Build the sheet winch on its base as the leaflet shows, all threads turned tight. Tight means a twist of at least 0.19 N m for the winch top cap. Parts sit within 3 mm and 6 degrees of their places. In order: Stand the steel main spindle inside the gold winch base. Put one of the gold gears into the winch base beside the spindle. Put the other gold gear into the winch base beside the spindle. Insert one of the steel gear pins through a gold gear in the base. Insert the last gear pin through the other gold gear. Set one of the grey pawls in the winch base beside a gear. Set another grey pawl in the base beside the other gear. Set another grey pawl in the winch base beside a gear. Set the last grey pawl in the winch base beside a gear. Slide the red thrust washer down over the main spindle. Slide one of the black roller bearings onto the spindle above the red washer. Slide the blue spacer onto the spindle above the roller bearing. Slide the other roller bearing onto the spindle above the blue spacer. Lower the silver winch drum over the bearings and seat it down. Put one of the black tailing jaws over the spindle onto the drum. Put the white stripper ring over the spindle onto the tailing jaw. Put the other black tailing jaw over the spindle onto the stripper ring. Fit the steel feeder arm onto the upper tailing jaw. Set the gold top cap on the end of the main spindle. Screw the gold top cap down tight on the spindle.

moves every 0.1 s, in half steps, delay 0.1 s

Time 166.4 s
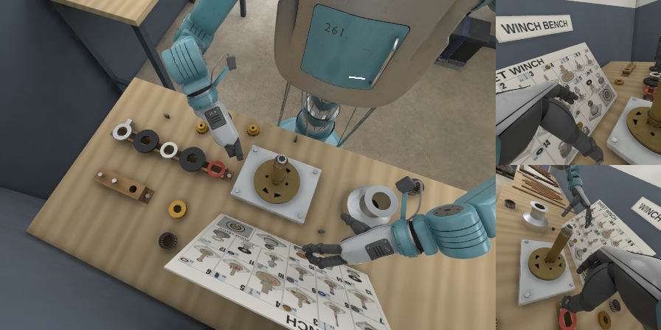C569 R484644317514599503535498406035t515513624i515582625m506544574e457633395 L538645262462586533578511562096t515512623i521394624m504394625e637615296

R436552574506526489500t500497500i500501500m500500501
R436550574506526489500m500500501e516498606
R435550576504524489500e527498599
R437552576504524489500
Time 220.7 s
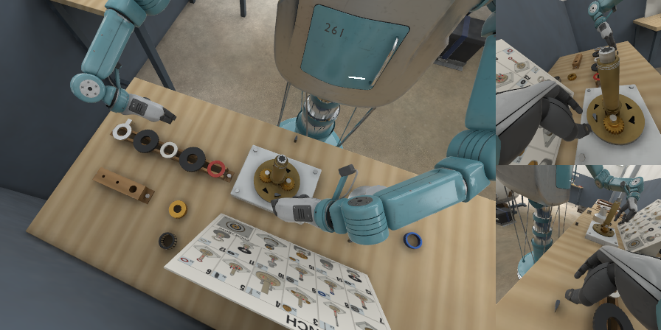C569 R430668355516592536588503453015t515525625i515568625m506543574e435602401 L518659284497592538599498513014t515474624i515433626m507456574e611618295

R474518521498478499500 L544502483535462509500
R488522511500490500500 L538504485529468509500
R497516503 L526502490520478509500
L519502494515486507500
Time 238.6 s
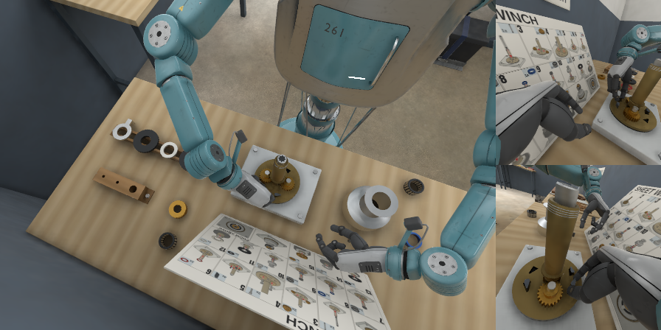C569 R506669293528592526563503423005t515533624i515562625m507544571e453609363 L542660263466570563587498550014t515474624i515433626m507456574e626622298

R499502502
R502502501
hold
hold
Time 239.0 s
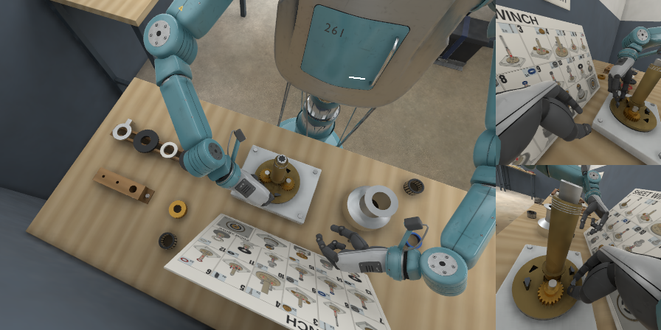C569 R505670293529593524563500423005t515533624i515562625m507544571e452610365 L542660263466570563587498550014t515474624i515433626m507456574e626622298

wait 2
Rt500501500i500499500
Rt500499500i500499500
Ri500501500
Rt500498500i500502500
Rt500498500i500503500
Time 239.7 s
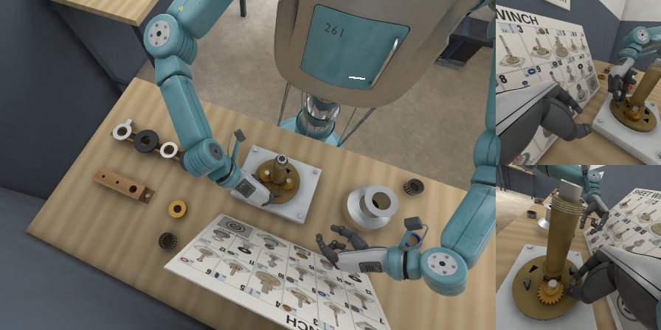C569 R505670293529593524563500423007t515531624i515562625m507544571e452610365 L542660263466570563587498550014t515474624i515433626m507456574e626622298

Rt500497500i500503500
Rt500497500i500503500m500500501
Rm500500502
Rt501498500
Ri500501500m499500502
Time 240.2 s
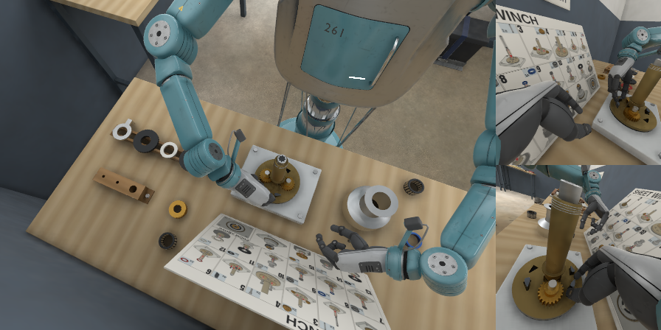C569 R505670293529593524563500423012t515528624i515566625m507544572e452610365 L542660263466570563587498550014t515474624i515433626m507456574e626622298

Rt500499500
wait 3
R499490497
R497476495
R493460489503502499500
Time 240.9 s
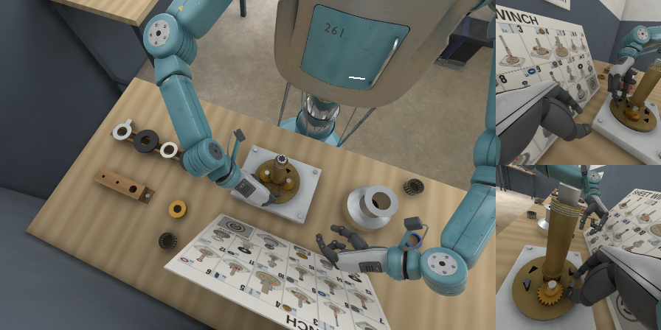C569 R505669293529593524563500423014t515527624i516567625m506544574e452610365 L542660263466570563587498550014t515474624i515433626m507456574e626622298

R485450482505508497500
R477448486510518495500
R470454501515530492500
R462458513519542487500e463472536
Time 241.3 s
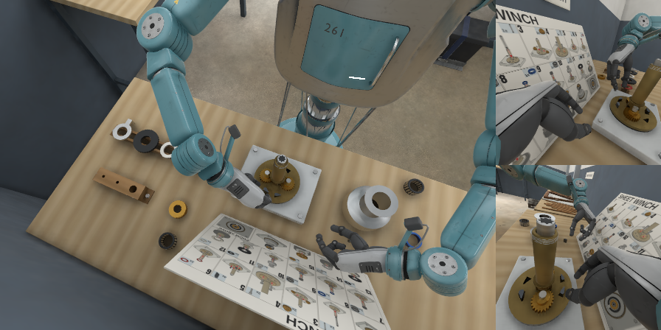C569 R503660290533591525558502419014t515527624i516567625m506544574e450606364 L542660263465570563587498550014t515474624i515433626m507456574e626622298

R457460522523550482500
R456460526523554480500
R456460526522556478500
R458464524518552476500
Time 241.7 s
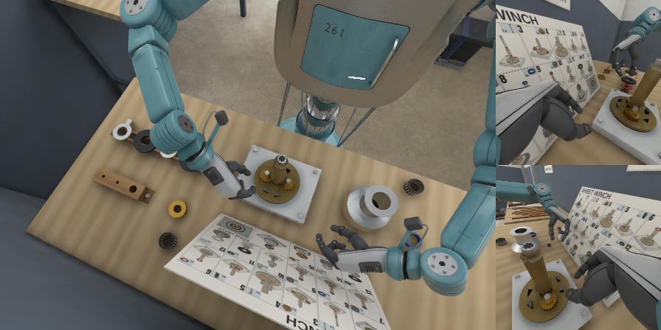C569 R495651294551582524528511405014t515527624i516567625m506544574e442600374 L542660263465570563587498550014t515474624i515433626m507456574e626622298

R465470522515546480500
R475476517512536483500
R484482512506524487500
R490492505502514492500
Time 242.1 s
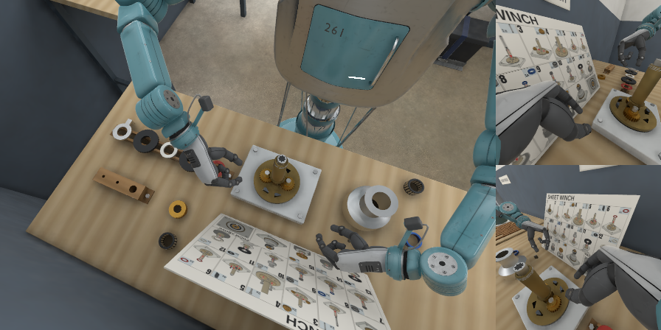C569 R488643298569572513498520402014t515527624i516567625m506544574e436597386 L542660263465570563587498550014t515474624i515433626m507456574e626622298

R495496503
hold
hold
hold
R501504498
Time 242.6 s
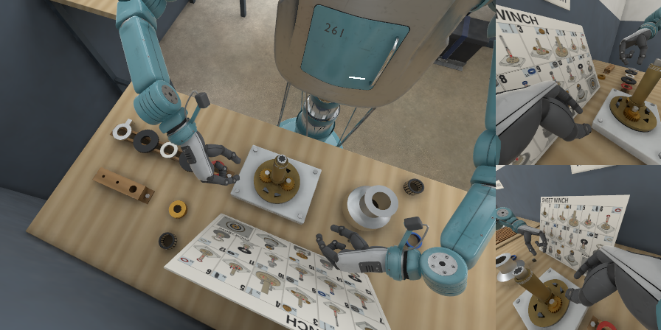C569 R487642299572569509492521403014t515527624i516567625m506544574e436596388 L542660263466570563587498550014t515474624i515433626m507456574e626622298

R501510498e502522501 L500498500e506500494
R500518500e505542504 Le511508491
R499528502502500501500e505556504 Le513518492
R500532500e504560501 Le514524490
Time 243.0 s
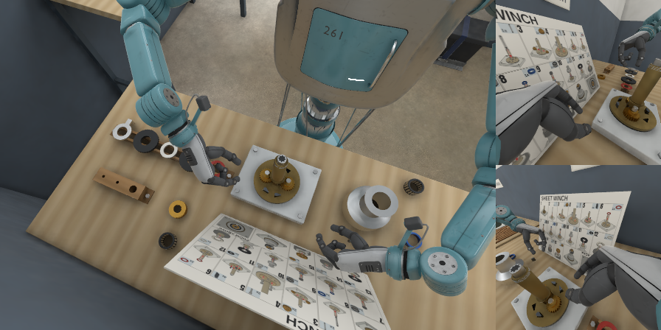C569 R487644299572569509492521403014t515527624i516567625m506544574e436601389 L542660263466570563587498550014t515474624i515433626m507456574e627622297

R500536500e504564501 Le514528488
R500538500e504564501 Le514530488
R500538500e502564501 Le514530488
R500536500e502560501 Le513528487
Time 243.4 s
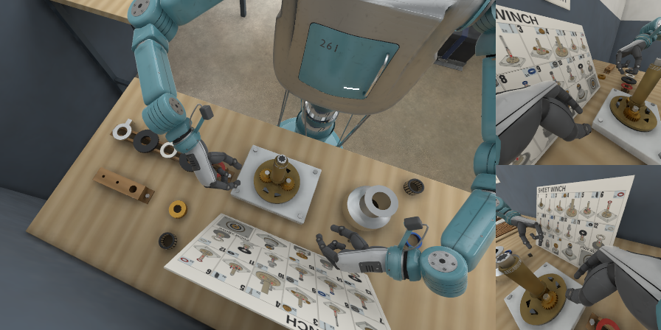C569 R487652299571569509492522403014t515527624i516567625m506544574e437614389 L542660263466570563587498550014t515474624i515433626m507456574e630628295

R500532500e504554499 Le510526489
R500526500e504546499 L500500500e507520492
R502518501e506538500 L500502500e504516493
R500510500e506528500
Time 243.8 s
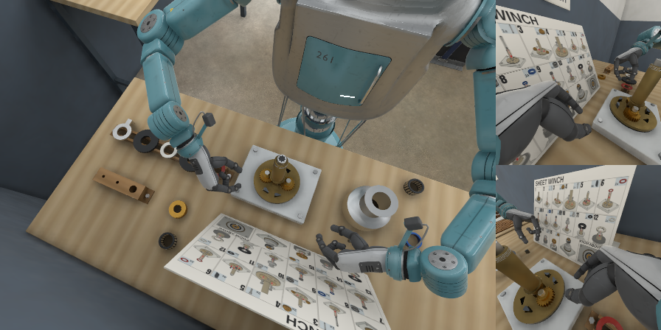C569 R487659299572569509492521403014t515527624i516567625m506544574e438626389 L542660263466570563587498550014t515474624i515433626m507456574e632633293

R500504500e506516500
R500500500
hold
hold
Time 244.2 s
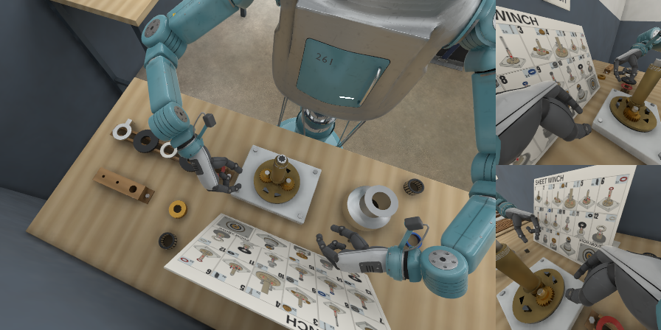C569 R487659299572569509492521403014t515527624i516567625m506544574e439629389 L542660263466570563587498550014t515474624i515433626m507456574e632634292

hold
L504502499498508499500t500501500i500499500
R502502501 L511506497494518498500
L520510496489530496500
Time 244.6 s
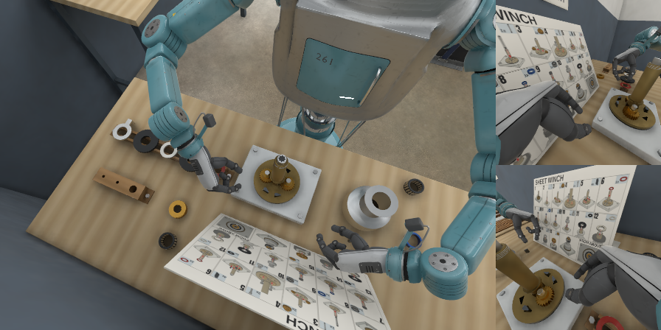C569 R487660299571569509492521403014t515527624i516567625m506544574e439629389 L542660263467570563588498548014t515474624i515432626m507456574e632634292

R500502500 L529512495483540494500
L535514495478552495500
L540516494476558496500
L542518495475560498500
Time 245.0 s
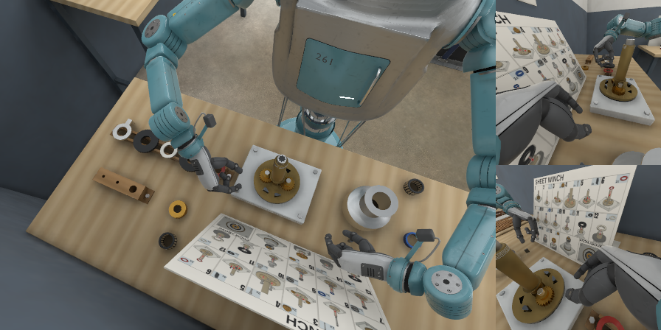C569 R487660299571569509492521403014t515527624i516567625m506544574e439629389 L550664262490579560599500517015t515474624i515432626m507456574e626631289

L544518495475560500500
L545518498476560503500
L540516498477556505500
L535514497481546506500
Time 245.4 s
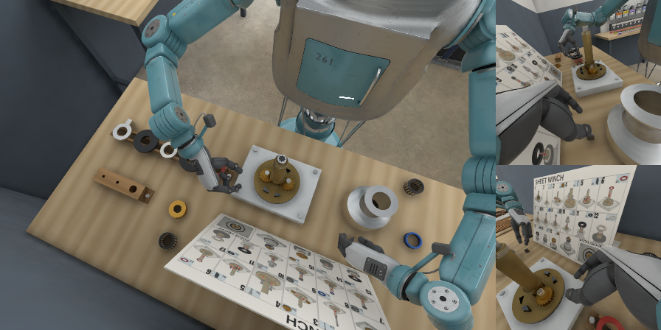C569 R487660299571569509492521403014t515527624i516567625m506544574e439629389 L560668261512589545597500474016t515474624i515432626m507456574e620626286

L526514498487536506500
L515518499492522504500
L506524500496510501500
L502518501
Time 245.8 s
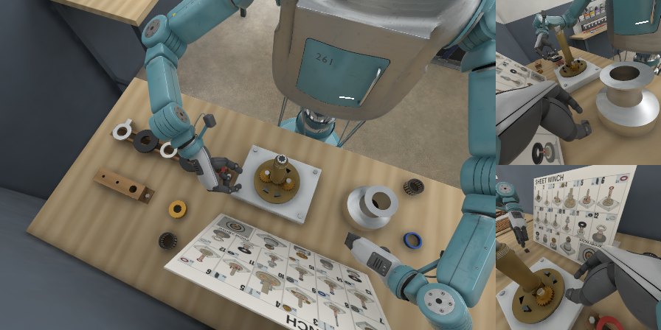C569 R487660299571569509492521403014t515527624i516567625m506544574e439629389 L565671260517593534588500453016t515474624i515432626m507456574e618625285

hold
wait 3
L499500502497502501500
L499500502492506504500
L499502504489510507500
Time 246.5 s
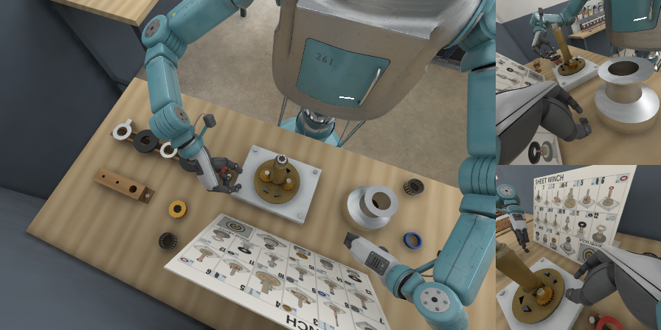C569 R487660299572569509492521403014t515527624i516567625m506544574e439629389 L565673260518593532588500452016t515474624i515432626m507456574e618626286

L496502505484514510500
L496504505481518513500
L496504507478520516500e528504503
L496504507480520517500
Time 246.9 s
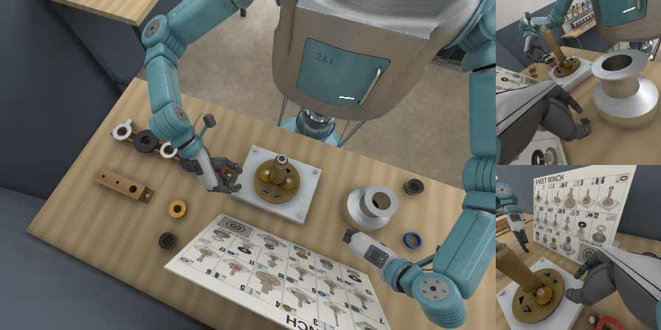C569 R487660299572569509492521403014t515527624i516567625m506544574e439629389 L564674260514597520583500444016t515474624i515432626m507456574e622627287

L498504508480520517500
L498508506482518515500
L498512506485514514500
L499518504491510508500
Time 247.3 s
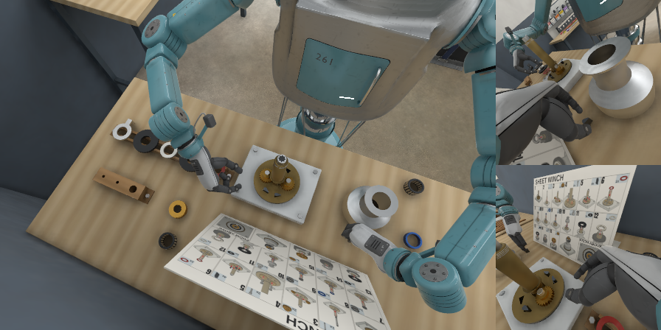C569 R487660299572569509492521403014t515527624i516567625m506544574e439629389 L563675261504600504574500433016t515474624i515432626m507456574e627629288

L500522500
L500516500499502502500
hold
L500500500
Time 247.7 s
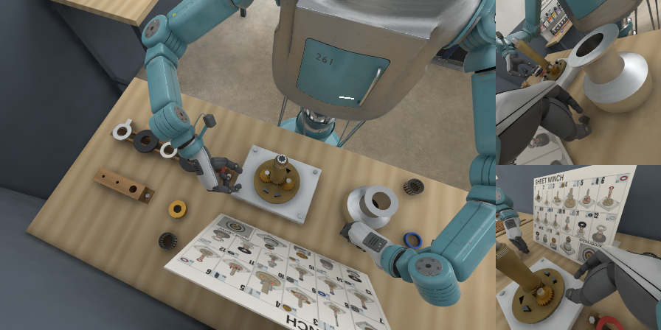C569 R487660299572569509492521403014t515527624i516567625m506544574e439629389 L563679261500600500571500429016t515474624i515432626m507456574e628631289

hold
hold
Lt500495500i500506500
hold
Lt500495500i500507500
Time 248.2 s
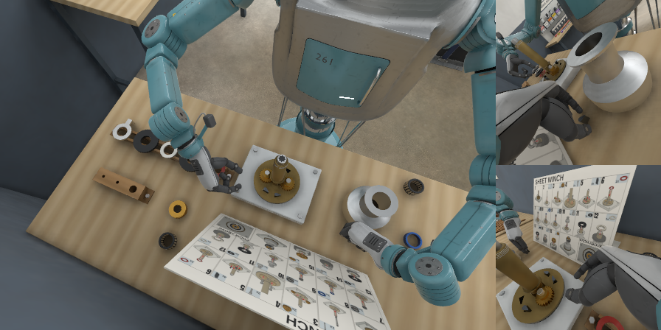C569 R487660299571569509492521403014t515527624i516567625m506544574e439629389 L563679261500600500571500429015t515474624i515432626m507456574e629631289

Lt500495500i500507500
Lt500496500i500507500
Lt500496500i501507500
Lt500495500i501508499
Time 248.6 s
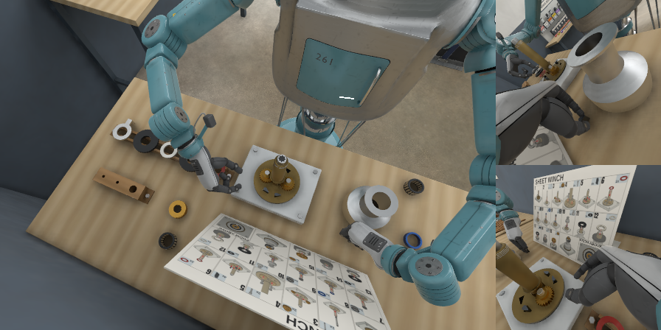C569 R487660299571569509492521403014t515527624i516567625m506544574e439629389 L563679261500600500571500429004t515467624i516441626m507456574e629631289

Lt500495500
Lt500499500i500503499
Lt501495498i501506498m500500499
Li501507498m500500497
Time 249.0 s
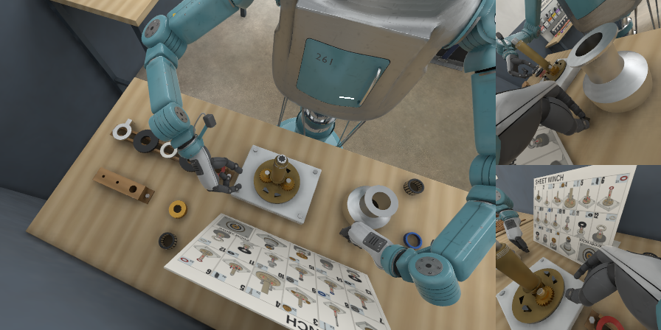C569 R487660299571569509492521403014t515527624i516567625m506544574e439629389 L563679261500600500571500429000t515465625i516446626m507456574e629631289

Lt501493498i501507498
Li501507498m500500497
Lm500500497
Lm500500497
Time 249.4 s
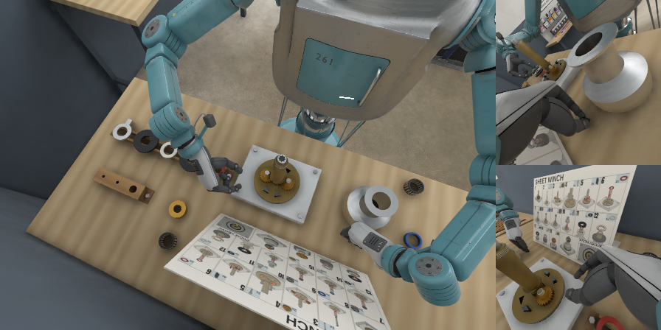C569 R487660299571569509492521403014t515527624i516567625m506544574e439629389 L563679261500600500571500429000t515465624i516447626m507456571e629631289

L500492500500496500500
L501476498500492500500m500500497
L505472497500480500500
L510480495500464500500
